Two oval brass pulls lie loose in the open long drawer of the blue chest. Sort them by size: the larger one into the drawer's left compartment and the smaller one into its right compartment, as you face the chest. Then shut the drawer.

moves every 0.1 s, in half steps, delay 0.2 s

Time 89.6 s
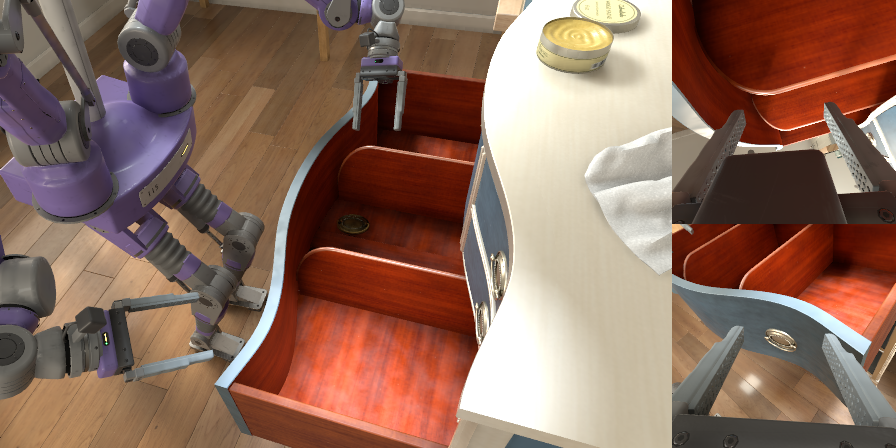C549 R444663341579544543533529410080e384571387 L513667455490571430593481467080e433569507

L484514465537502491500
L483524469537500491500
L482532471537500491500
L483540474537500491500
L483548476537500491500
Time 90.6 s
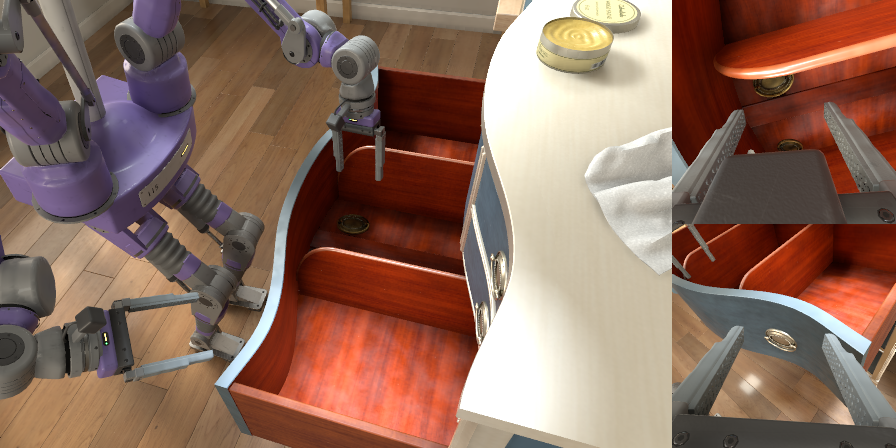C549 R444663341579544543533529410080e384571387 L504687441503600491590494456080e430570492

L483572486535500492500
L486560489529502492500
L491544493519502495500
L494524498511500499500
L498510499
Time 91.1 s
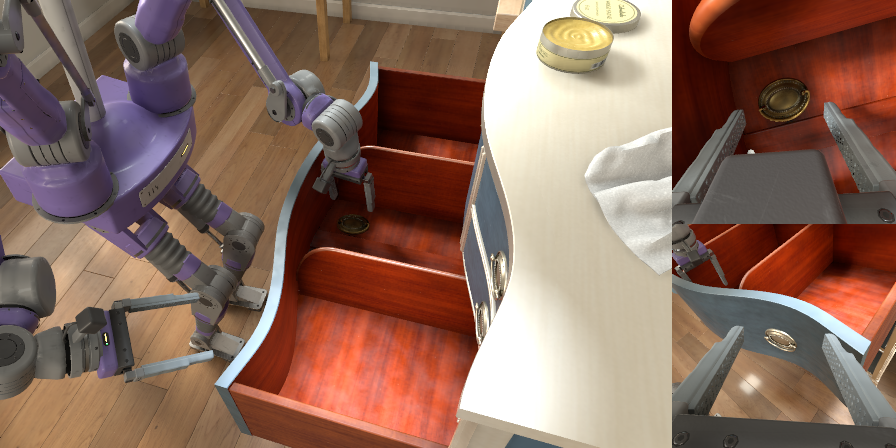C549 R445663341579544543533529410080e384571387 L500703438510598518589499455080e436580479

hold
L500500500
hold
L500510503
L502524504
L505542507
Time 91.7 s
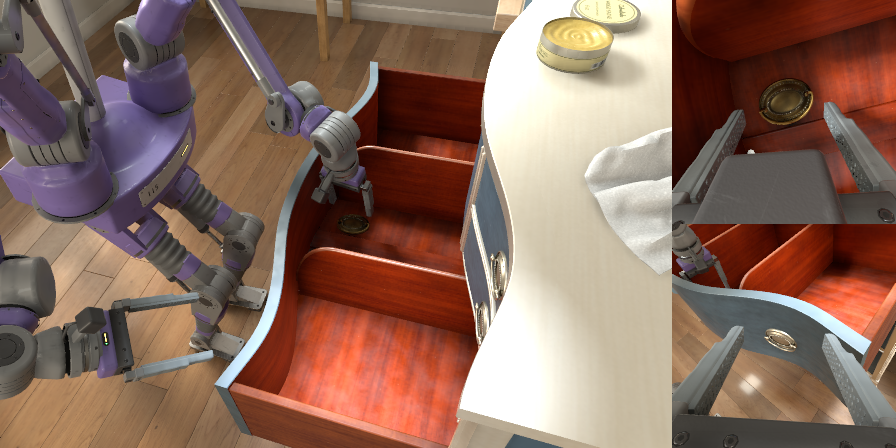C549 R444663341579544543533529410080e384571387 L500705438510597520589500455080e437582478

L507556508
L505556507
L502544504
L500530503
L500520500
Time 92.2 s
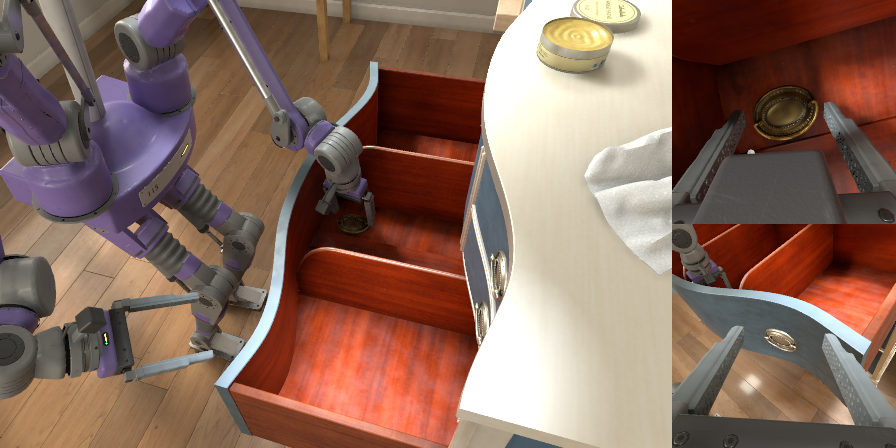C549 R445663341579544543533529410080e384571387 L501717439510597520589500455080e442589475

L500512500
L500508500500500500496
hold
hold
L501508498500500500496
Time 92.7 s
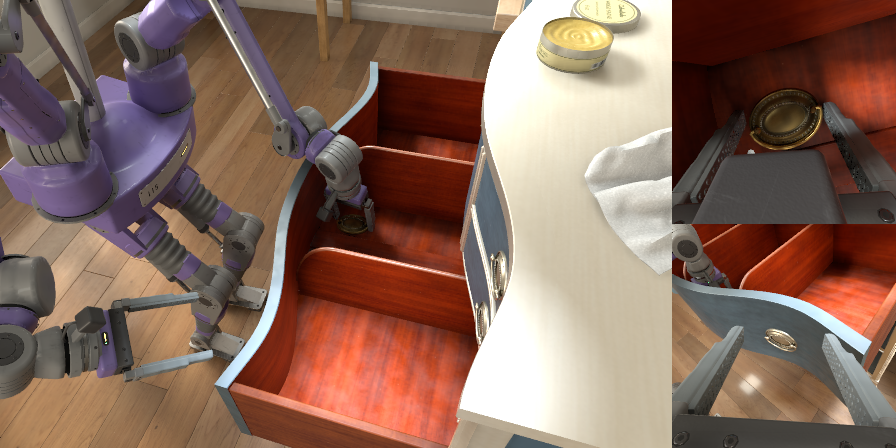C549 R444663341579544543533529410080e384571387 L501720439510597520589500455077e443591474

hold
L500508500500500500496
hold
L500508500500500500496
hold
L500500500
L500490500
L501474498
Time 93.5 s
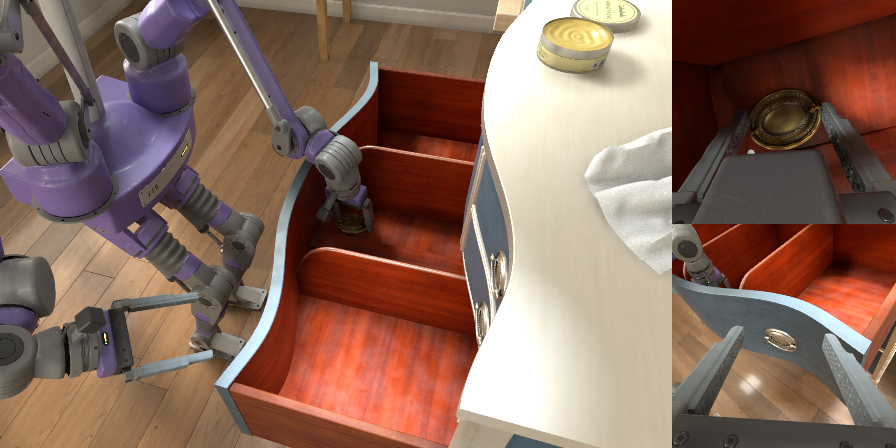C549 R444663341579544543533529410080e384571387 L501720439510597520589500455073e443591474

L500460497
L497460498
L498468499
L498482499
L501492498
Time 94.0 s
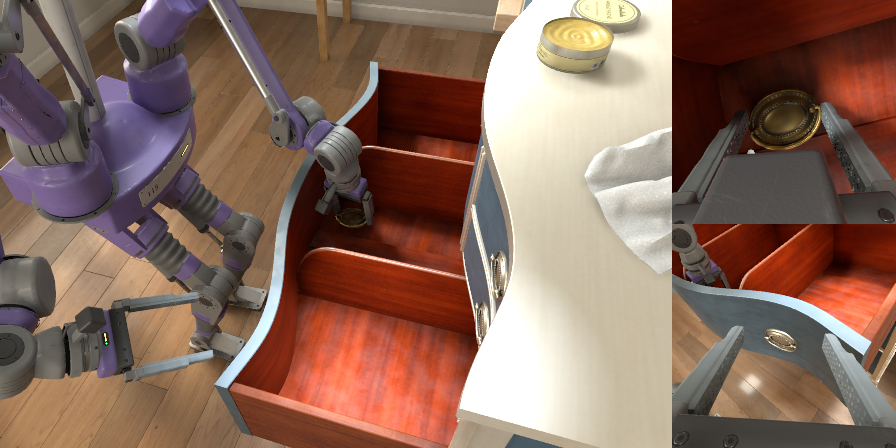C549 R444663341579544543533529410080e384571387 L501713439510597520589500455073e440585476

hold
L500500500
hold
L500490500
L504472498
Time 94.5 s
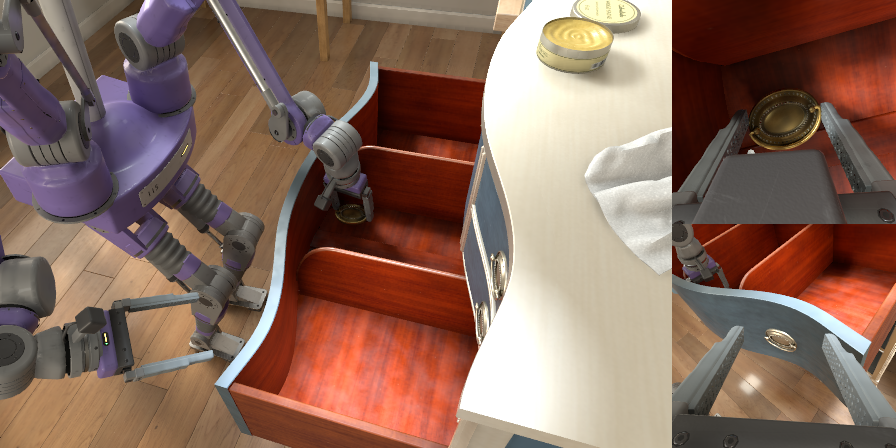C549 R444663341579544543533529410080e384571387 L501711439510597520589500455073e439585477

L507446498
L510420497
L511404499
L514396501
L520396510
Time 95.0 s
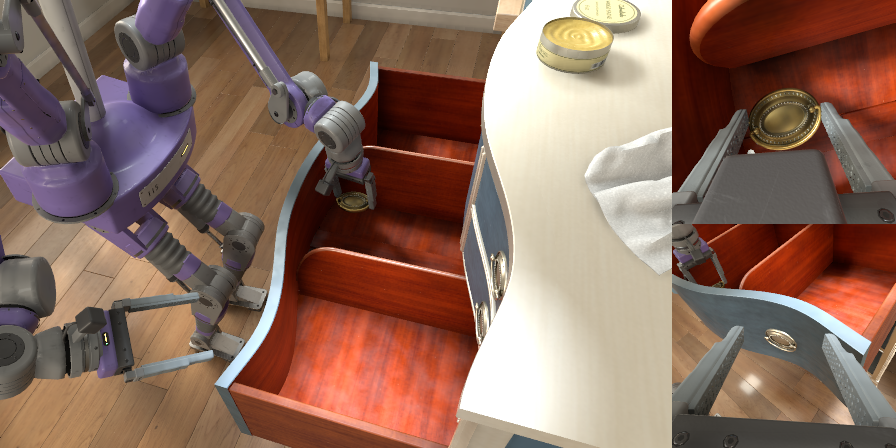C549 R444663341579544543533529410080e384571387 L503695438510597520589500455073e434578482

L524396519
L528404532
L536416548
L541444568
L546476584
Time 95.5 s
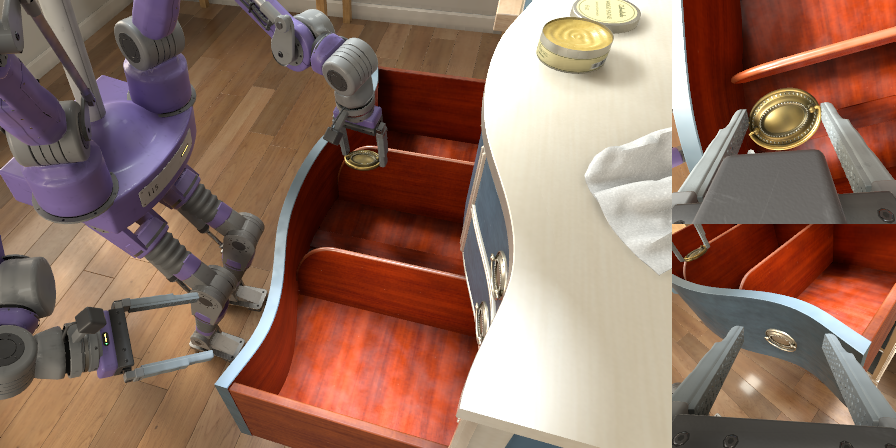C549 R444663341579544543533529410080e384571387 L510669445510597520589500455073e427569491

L547506593
L547528593
L546548584
L544562577
L541572568
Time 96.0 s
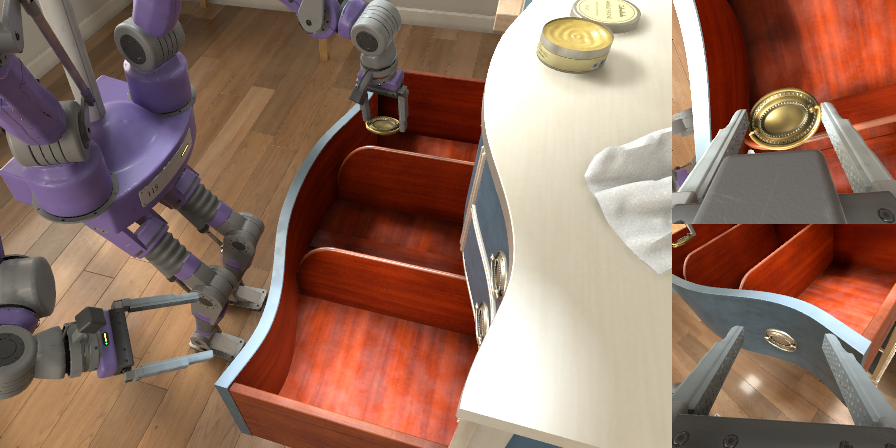C549 R444663341579544543533529410080e384571387 L522671468510597520589500455073e430569497

L539580561
L536588551
L533592546
L529594541
L529596538
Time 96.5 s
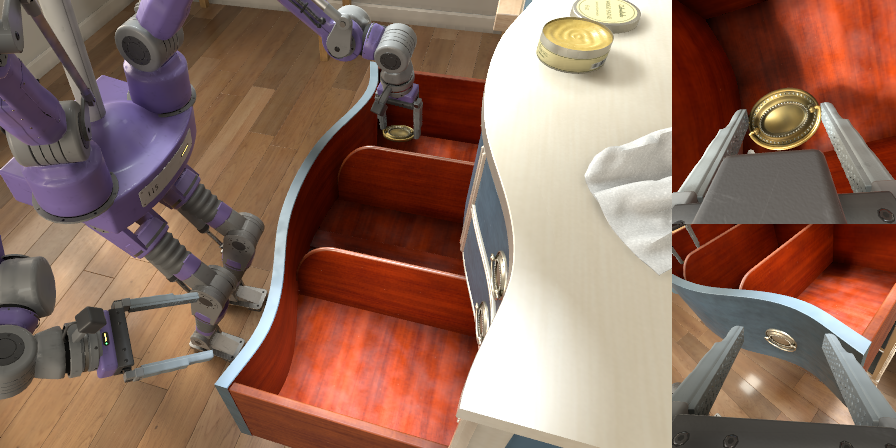C549 R444663341579544543533529410080e384571387 L531690483510597520589500455073e440576497

L525592533
L522584527
L515566517
L507544508
L502528504
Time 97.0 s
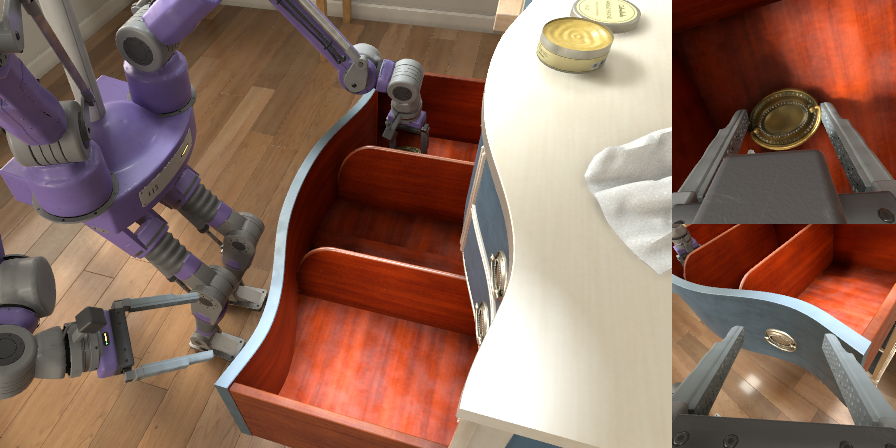C549 R445663341579544543533529410080e384571387 L538716492510597520589500455073e455592497

L500518503500500500510
L500510500
hold
hold
hold
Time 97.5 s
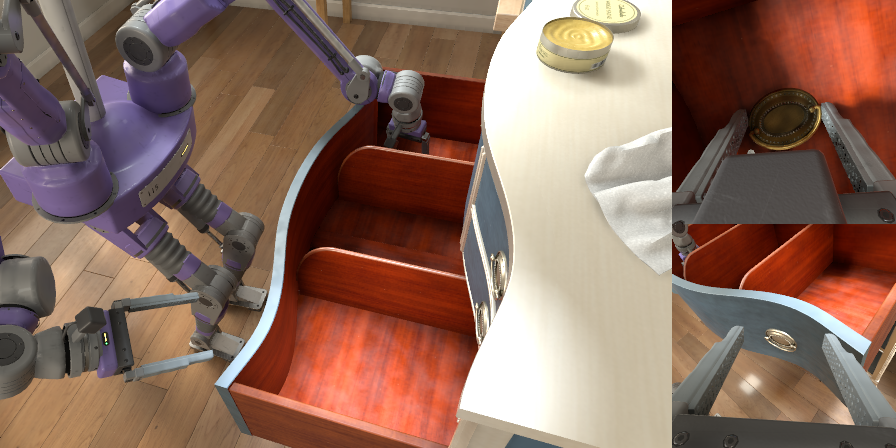C549 R444663341579544543533529410080e384571387 L538720492510597520589500455080e457595497

hold
R511492509498496506495 L500488500
R525482520494492511500 L500470500
R543472536492488517500 L500444500
R554468550488486521500 L500422500
R561472561485482526500 L500408500
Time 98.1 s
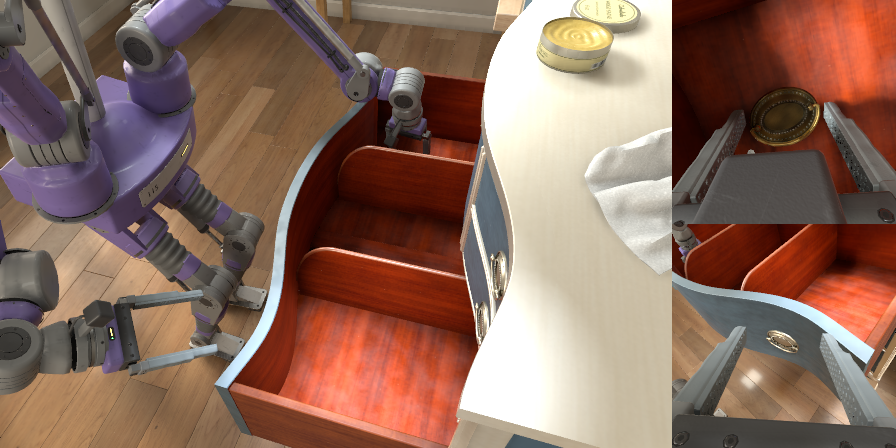C549 R448661344575549545535529411075e385568393 L538716492510597520589500455080e455591498

R564476568483482528500 L500402500
R564480573482482526500 L500400500
R563486578482482526500 L500400500
R562490579480480525500 L500400500
R561494581481480524500 L500402500
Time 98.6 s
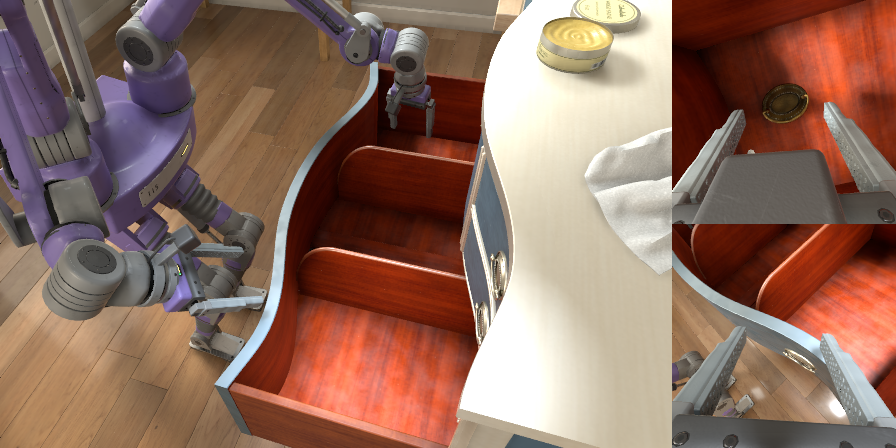C549 R464654361552572546543525413075e385561411 L538691492510597520589500455080e444579500

R560498583481482524500 L500408500
R560502583480482522500 L500418500
R555508579478482521500 L500438500
R549516574478482521500 L500458500
R543526565476480521500 L502480501
